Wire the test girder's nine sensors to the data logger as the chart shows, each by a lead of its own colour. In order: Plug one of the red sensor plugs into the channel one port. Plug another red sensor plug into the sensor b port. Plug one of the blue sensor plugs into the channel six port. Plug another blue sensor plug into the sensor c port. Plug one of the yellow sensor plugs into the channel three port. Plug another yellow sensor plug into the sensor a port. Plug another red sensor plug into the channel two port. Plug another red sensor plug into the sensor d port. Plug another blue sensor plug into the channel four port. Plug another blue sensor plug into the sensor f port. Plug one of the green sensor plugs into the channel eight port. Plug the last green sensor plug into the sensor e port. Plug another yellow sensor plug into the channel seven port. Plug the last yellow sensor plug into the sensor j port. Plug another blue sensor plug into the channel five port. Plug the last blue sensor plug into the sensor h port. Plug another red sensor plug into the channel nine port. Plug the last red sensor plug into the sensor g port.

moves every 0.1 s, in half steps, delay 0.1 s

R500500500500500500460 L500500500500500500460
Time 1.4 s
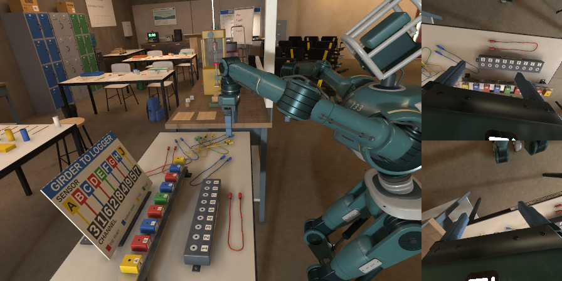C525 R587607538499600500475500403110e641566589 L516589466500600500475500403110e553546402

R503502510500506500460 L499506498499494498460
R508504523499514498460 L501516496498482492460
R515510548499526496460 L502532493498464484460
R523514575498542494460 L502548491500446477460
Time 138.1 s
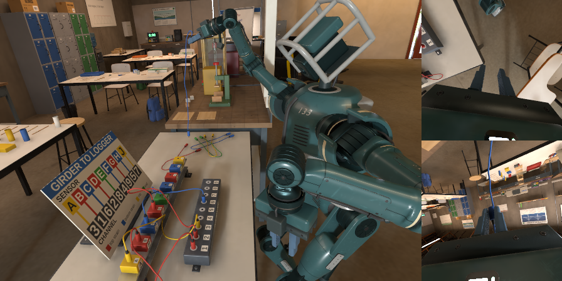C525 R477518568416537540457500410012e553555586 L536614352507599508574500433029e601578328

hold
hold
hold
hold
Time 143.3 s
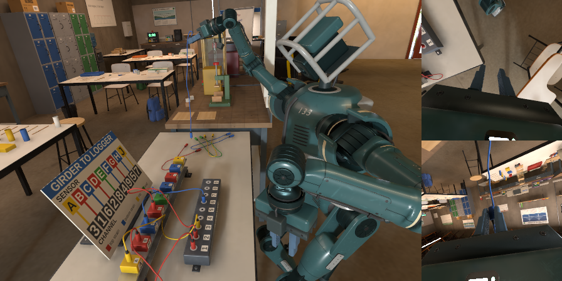C525 R477518568417538540456500410012e553555586 L536614352507599508574500433029e601578328

hold
hold
hold
hold
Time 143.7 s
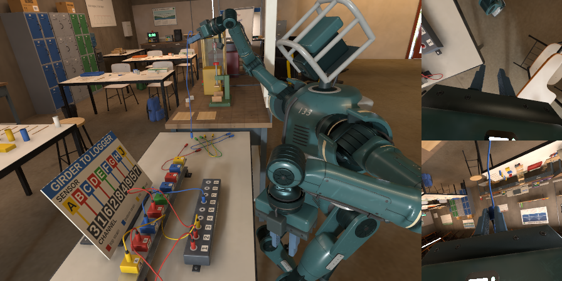C525 R477518568417538540456500410012e553555586 L536614352507599508574500433029e601578328

hold
hold
hold
hold
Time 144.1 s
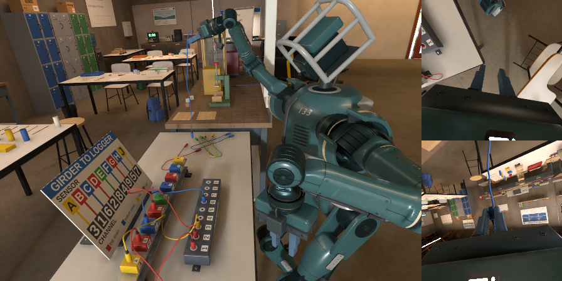C525 R477518568417538540456500410012e553555586 L536614352507599508574500433029e601578328

hold
hold
hold
hold
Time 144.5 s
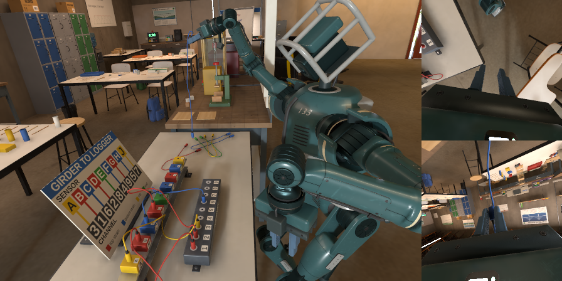C525 R477518568417538540456500410012e553555586 L536614352507599508574500433029e601578328

hold
hold
hold
hold
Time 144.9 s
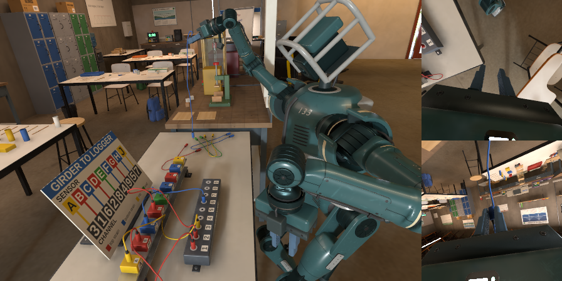C525 R477518568417538540456500410012e553555586 L536614352507599508574500433029e601578328

hold
hold
hold
hold
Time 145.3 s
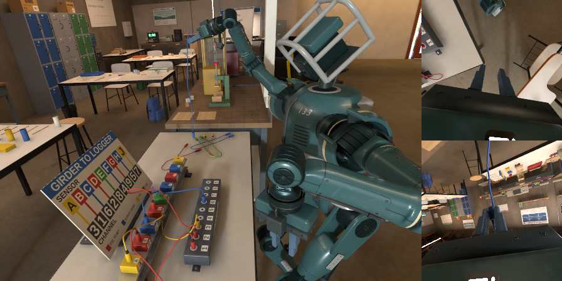C525 R477518568417538540456500410012e553555586 L536614352507599508574500433029e601578328

hold
hold
hold
hold
R512512500
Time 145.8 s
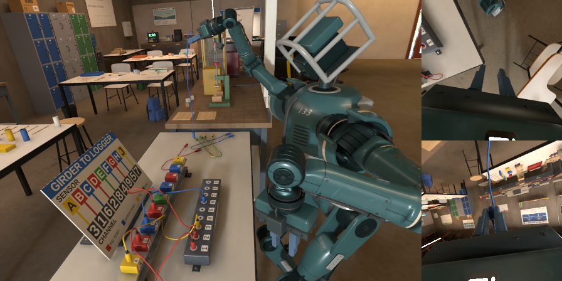C525 R477518568417538540456500410012e553555586 L536614352507599508574500433029e601578328

R529530498498502498500
R549552496499506496500
R564570492499508496500
R572580489497508496500
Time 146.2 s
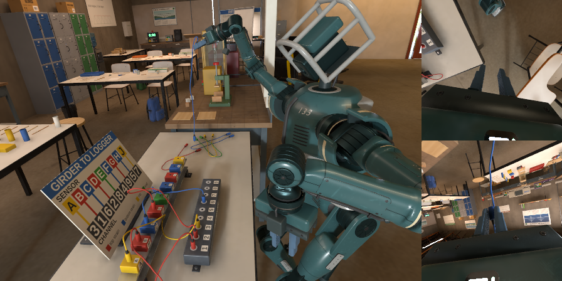C525 R484525568418539542455500411012e556559589 L536614352507599508574500433029e601578328

R571584483495506493500
R558580469495504491500
R543572459497500492500
R529568443497496492500e512498503
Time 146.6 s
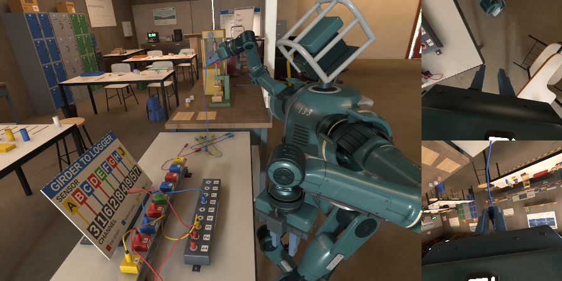C525 R499545562422543545451500413012e562568593 L536614352507599508574500433029e601578328

R516568423495492491500
R503562410495490491500
R492560402495486491500
R486554400495484491500
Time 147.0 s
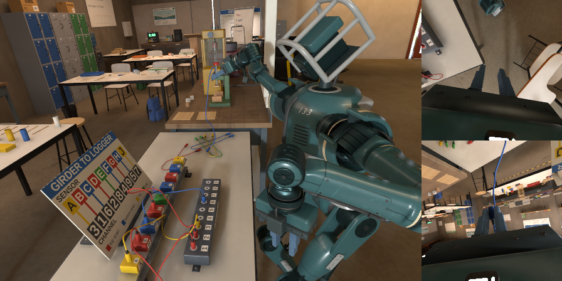C525 R502559545422549539456500410012e561565592 L536614352507599508574500433029e601578328

R484552399495484491500
R484552399495486491500e443442453
R484552399497486492500e440442446
R484550399497484492500e435452437
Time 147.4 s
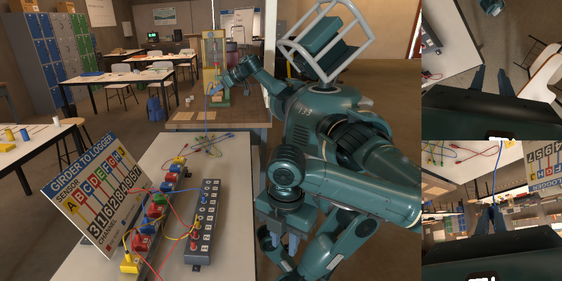C525 R499571523422555529465500406012e549552583 L536614352507599507574500433029e601578328

R485552397497484492500e430462433
R485552397497484494500e431470425
R484552399497484494500e436478419
R482550399497484492500e438488418
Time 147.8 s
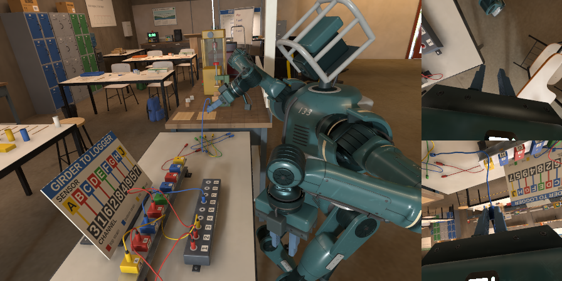C525 R496581504422560521475501403012e534543567 L536614352507599507574500433029e601578328

R482550399497484492500e442496414
R482552399497484492500e446504415
R484552399497484492500e452512413
R484550399499484492500e458518414
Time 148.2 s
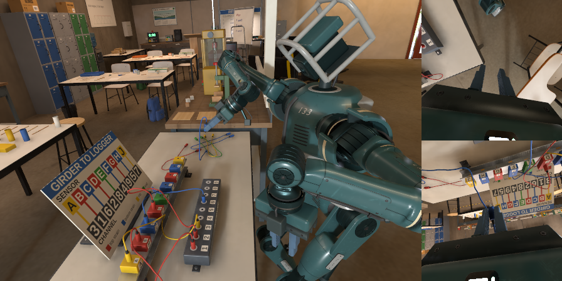C525 R492595479425566510487500401012e520542548 L536614352507599507574500433029e601577328

R482550399499484492500e462524417
R482550399499484492500e468528417
R482552399499484492500e474530420
R482552399499484492500e480534421
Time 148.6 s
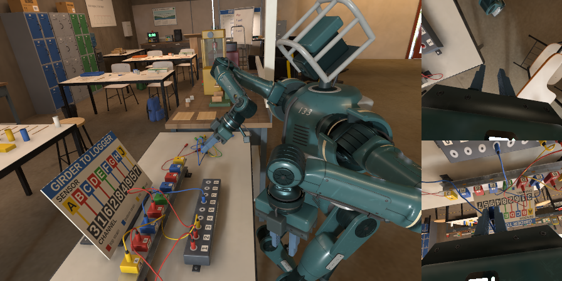C525 R489605459429570503497501400012e512546529 L536614352507599507574500433029e601578328

R482552401499484494500e483538423
R483560407499486494500e487544428
R484572415499486494500e490550432
R486584432501488496500e491558442
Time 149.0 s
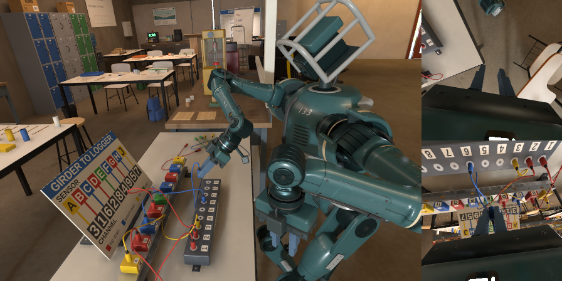C525 R486620436434575494508500400012e508555511 L536614352507599507574500433029e601578328

R490596452500492498500e494560449
R494596471500494498500
R496580487
R496554498
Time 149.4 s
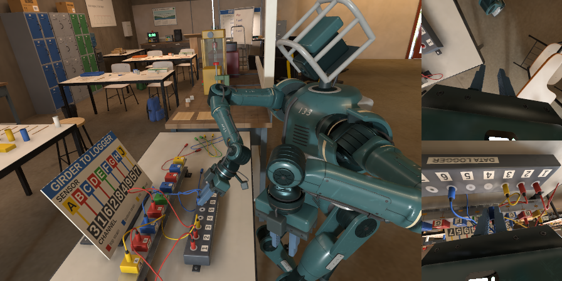C525 R484640426437577491514500401012e507568500 L536614352507599508574500433029e601578328

R498528502
R498512500
hold
hold
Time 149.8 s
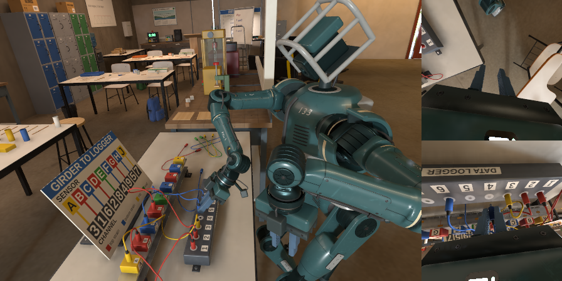C525 R484646426436577491514500401012e506573499 L536614352507599508574500433029e601578328

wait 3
R500512502
R502522502
R502520502
R500512500
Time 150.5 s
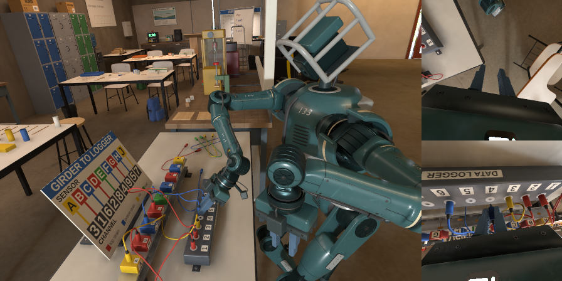C525 R484648426436577491514500401012e506575499 L536614352507599508574500433029e601578328

R500512500e500504498
R500516500e501506496
R502520502e500508498
R501524504e500512498
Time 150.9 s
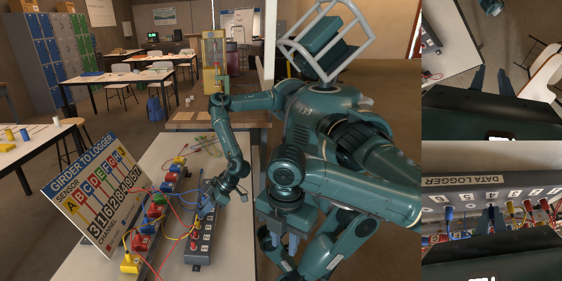C525 R484651426436577491514500401012e506576498 L536614352507599508574500433029e602577328

R501528504e500514498
R501528504
R501522504
hold
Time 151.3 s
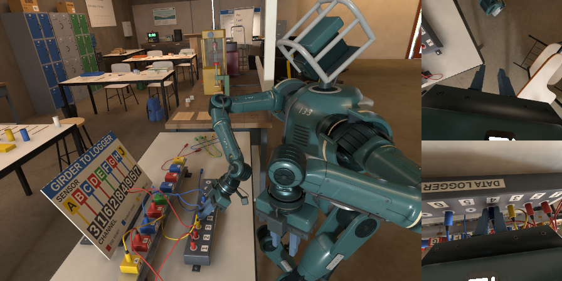C525 R484653426435575490514499401012e506577497 L536614352507599508574500433029e601578328

hold
R502514502
R500506502
R500500502
R500496502
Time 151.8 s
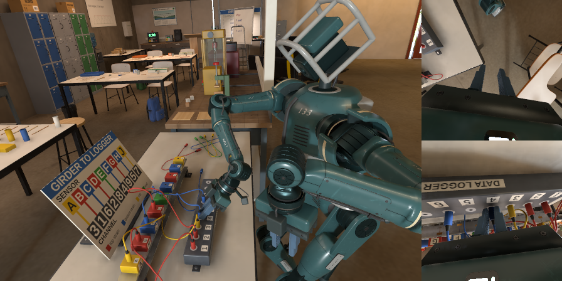C525 R484653426436576491514500401012e506577497 L536614352507599508574500433029e601578328

hold
hold
R500500500
hold
hold
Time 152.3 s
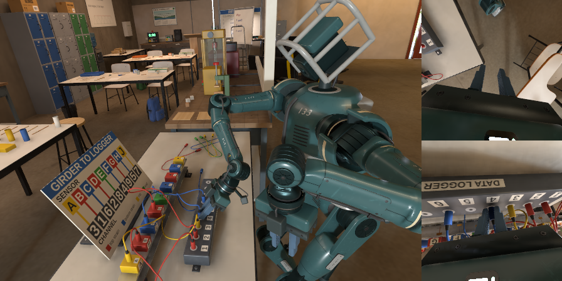C525 R484653426437577491514500401012e506577498 L536614352507599508574500433029e601578328

hold
R500500500500500500516
hold
hold
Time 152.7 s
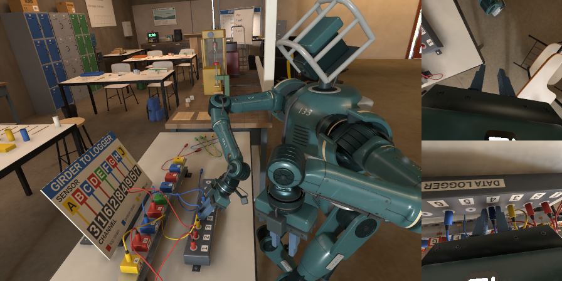C525 R484653426436577491514500401022e506577498 L536614352507599508574500433029e601578328

hold
R504492500
R514476504
R524452505
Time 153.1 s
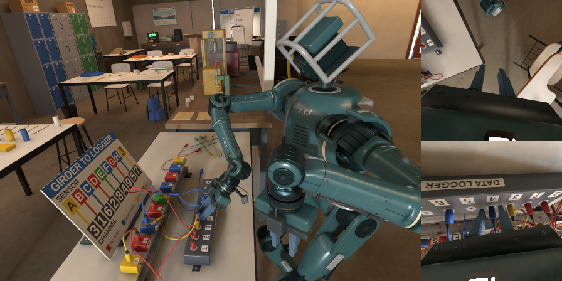C525 R485652426436577491514500401028e506577498 L536614352507599508574500433029e601578328

R534420504e503450510
R535398506500498498500e506432517
R521386513501494494500
R507384527502486488500
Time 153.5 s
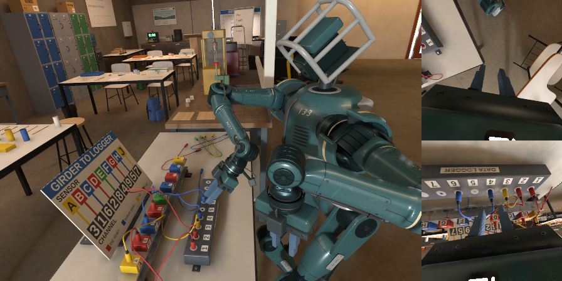C525 R492633428437577490516500401028e507567501 L536614352507599508574500433029e601578328

R498394548507474477500
R493410568512462467500
R490428581515454462500
R491446588519448460500
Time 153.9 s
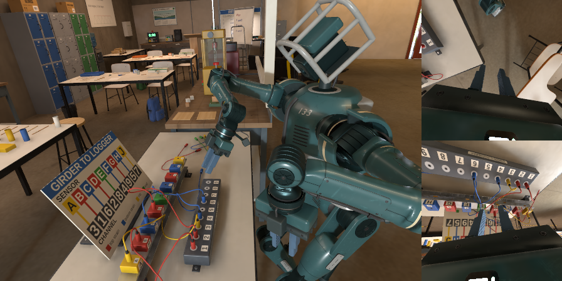C525 R492611440456588483538501407028e507556521 L536614352507599508574500433029e601578328

R490464592523446461500
R490480594529444461500
R490494595533444464500e505506527
R490498595536444468500
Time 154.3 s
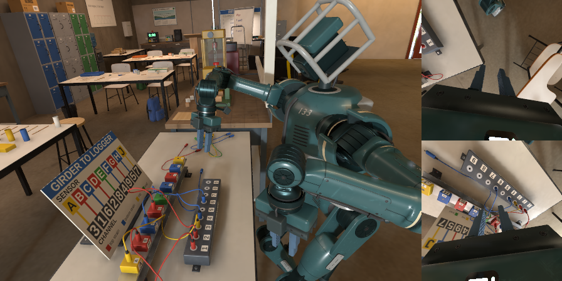C525 R490604460490599490572500431028e510557538 L536614352507599508574500433029e601578328

R490500597540444473500
R488508595543444477500e505482495
R488522593545444481500e511462491
R489540587544446487500e511462489
